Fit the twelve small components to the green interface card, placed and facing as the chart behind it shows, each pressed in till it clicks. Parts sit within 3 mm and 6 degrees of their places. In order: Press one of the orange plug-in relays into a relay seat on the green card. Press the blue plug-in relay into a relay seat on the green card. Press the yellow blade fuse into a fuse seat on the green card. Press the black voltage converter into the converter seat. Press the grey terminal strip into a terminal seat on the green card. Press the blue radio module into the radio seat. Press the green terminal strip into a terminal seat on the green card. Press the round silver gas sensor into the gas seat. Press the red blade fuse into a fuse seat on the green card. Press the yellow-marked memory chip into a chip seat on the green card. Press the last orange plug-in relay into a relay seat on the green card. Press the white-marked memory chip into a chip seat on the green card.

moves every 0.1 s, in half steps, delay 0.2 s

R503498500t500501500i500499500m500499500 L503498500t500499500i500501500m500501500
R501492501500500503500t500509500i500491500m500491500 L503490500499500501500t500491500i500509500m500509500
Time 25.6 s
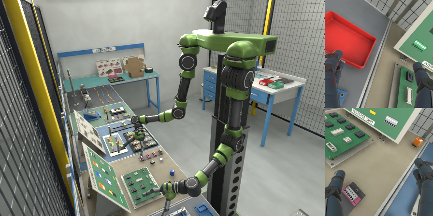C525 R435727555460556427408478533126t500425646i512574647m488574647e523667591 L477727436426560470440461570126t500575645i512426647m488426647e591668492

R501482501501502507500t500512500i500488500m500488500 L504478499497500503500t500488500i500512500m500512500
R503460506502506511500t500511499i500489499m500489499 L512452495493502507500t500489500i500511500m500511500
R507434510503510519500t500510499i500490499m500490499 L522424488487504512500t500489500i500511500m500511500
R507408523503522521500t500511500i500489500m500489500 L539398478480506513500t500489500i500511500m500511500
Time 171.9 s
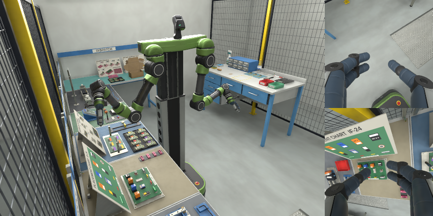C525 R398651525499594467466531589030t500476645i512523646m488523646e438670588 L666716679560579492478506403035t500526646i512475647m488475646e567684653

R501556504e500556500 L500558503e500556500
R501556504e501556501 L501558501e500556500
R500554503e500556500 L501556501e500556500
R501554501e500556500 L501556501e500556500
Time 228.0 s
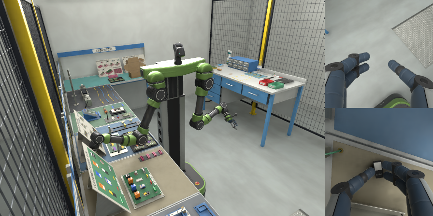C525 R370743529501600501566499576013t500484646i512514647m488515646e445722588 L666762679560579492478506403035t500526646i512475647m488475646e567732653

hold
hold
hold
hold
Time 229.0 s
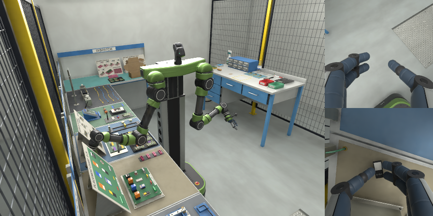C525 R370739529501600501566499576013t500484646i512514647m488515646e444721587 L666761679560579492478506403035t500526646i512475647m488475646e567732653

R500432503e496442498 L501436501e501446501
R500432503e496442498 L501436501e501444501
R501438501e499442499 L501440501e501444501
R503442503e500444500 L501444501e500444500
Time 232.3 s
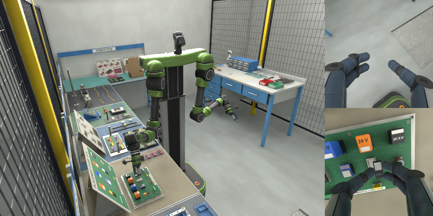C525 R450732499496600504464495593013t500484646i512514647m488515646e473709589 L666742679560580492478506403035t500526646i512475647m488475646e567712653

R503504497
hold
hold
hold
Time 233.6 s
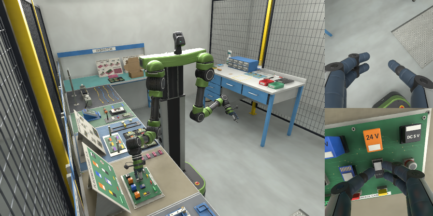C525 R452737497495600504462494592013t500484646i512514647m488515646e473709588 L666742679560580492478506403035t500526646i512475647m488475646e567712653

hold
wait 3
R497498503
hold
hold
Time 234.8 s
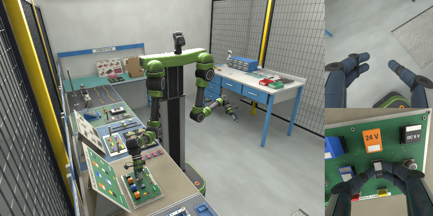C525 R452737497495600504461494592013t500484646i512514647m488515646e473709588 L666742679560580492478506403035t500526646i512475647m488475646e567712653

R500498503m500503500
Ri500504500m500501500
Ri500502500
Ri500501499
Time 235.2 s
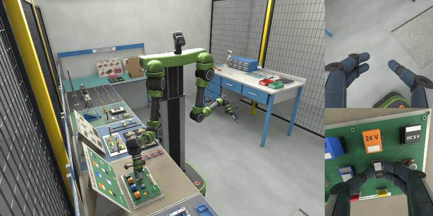C525 R452737497495600504462494592018t500481646i512516647m488518647e473709588 L666742679560580492478506403035t500526646i512475647m488475646e567712653

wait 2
R500494503
R500486503
R501482499499498499500
R505482490497494497500
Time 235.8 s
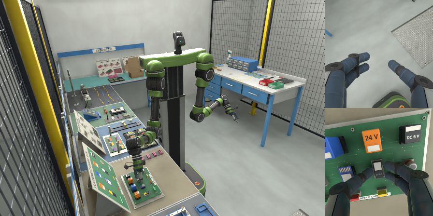C525 R452737497495600504461494592020t500481646i512518646m488518647e473709588 L666742679560580492478506403035t500526646i512475647m488475646e567712653

R507486483497492494500
R508494482497490494500
R506500486497492494500
R503508492
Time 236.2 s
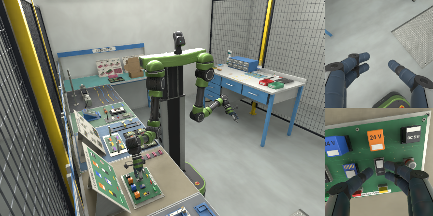C525 R452735496496600503459496591020t500481646i512518646m488518647e473709587 L666742679560580492478506403035t500526646i512475647m488475646e567712653

R501512499
R500516503
R501518504
R501522504
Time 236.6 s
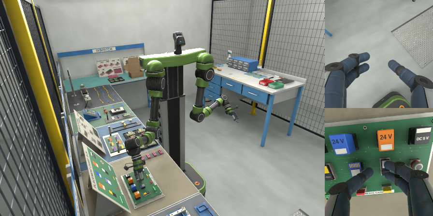C525 R453736494499600502456497590020t500481646i512518646m488518647e472708586 L666742679560580492478506403035t500526646i512475647m488475646e567712653

R501522504i500501501m500501501
R501522504
R501512501i500502502m500502502
R501498499m500503502
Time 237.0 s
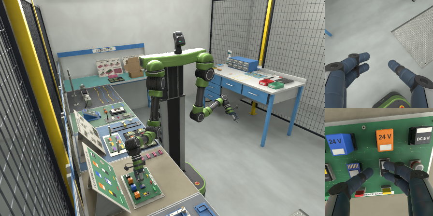C525 R453736494498600502456498590018t500481646i512517645m488516645e472708586 L667742680560580492478506403035t500526646i512475647m488475646e567712653

R500490497i500503502
Ri500503502m500504502
hold
Rm500501500
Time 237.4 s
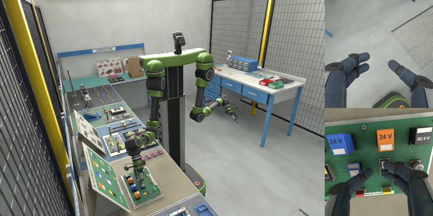C525 R453736494499600502456497590019t500481646i512517646m488517646e472708586 L666742679560580492478506403035t500526646i512475647m488475646e567712653

Ri500499499m500499499
hold
hold
R503484503499500501500t500496500i500504500m500503500
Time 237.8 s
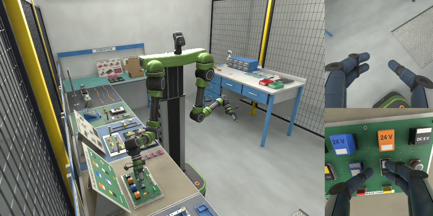C525 R453735494499600502456498590021t500481646i512519647m488519647e472708585 L666742679560580492478506403035t500526646i512475647m488475646e567712653

R508468506494500505500
R533446521480500523500m500503500
R562430541468500542500
R588422558460498555500
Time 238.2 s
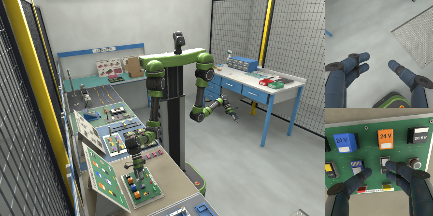C525 R454733494497600500456498590026t500478646i512521647m488521647e472708586 L666742679560580492478506403035t500526646i512475647m488475646e567712653

R604422570459494559500
R611428575459488559500
R614436578462482559500
R612442579463474558500
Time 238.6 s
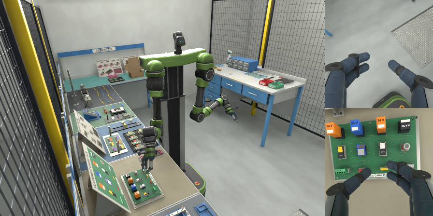C525 R467721502469593480454504589028t500477646i512522647m488522647e481713601 L667742679560580492478506403035t500526646i512475647m488475646e567712653

R611450578465468556500
R603464572469466549500
R590476564475466544500
R568490549484472533500
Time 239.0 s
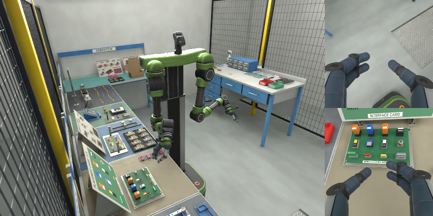C525 R484712514447573457441505581028t500477646i512522647m488522647e481713622 L667742679560580492478506403035t500526646i512475647m488475646e567712653

R546500533490478522500
R526506517
hold
R504502504500498503500
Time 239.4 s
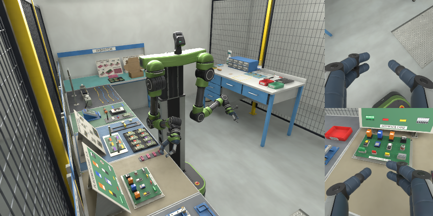C525 R495709521443558442429500570028t500477646i512522647m488522647e472712632 L667742679560580492478506403035t500526646i512475647m488475646e567712653

hold
hold
hold
hold
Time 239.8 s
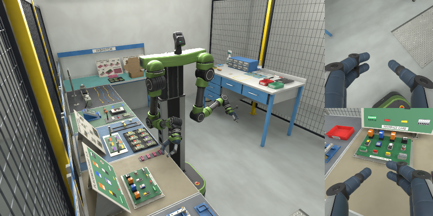C525 R496710522443557441428499569028t500477646i512522647m488522647e471711633 L667742679560580492478506403035t500526646i512475647m488475646e567712653

hold
R499500499
R499502499
hold
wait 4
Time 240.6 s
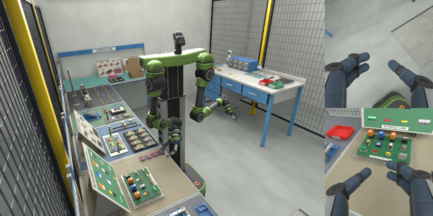C525 R496710521443557441428499569028t500477646i512522647m488522647e471711633 L667742679560580492478506403035t500526646i512475647m488475646e567712653

hold
hold
hold
hold
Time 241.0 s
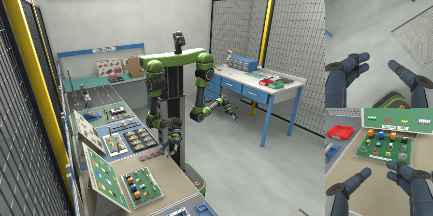C525 R496710521443557441428499569028t500477646i512522647m488522647e471711633 L667742679560580492478506403035t500526646i512475647m488475646e567712653

hold
hold
hold
hold
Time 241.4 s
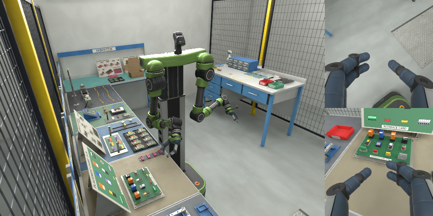C525 R496710521443557441428499569028t500477646i512522647m488522647e471711633 L667742679560580492478506403035t500526646i512475647m488475646e567712653

done
